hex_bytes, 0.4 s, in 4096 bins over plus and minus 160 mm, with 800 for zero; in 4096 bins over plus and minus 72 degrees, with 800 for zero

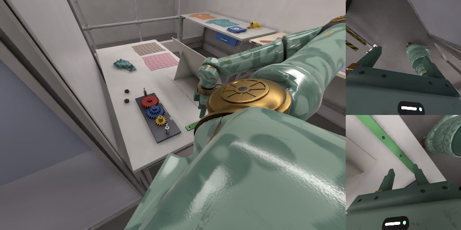R 135 438 418, 1 100 1, -5 1 -100, 50. L -489 284 -259, 0 100 1, 47 -1 88, 110. Base. Head -62 48. Camera 1383, 0 74 67, 100 0 0

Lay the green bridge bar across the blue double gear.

9B972587A7FF7F864C8C9800800800800800800000800800800800800
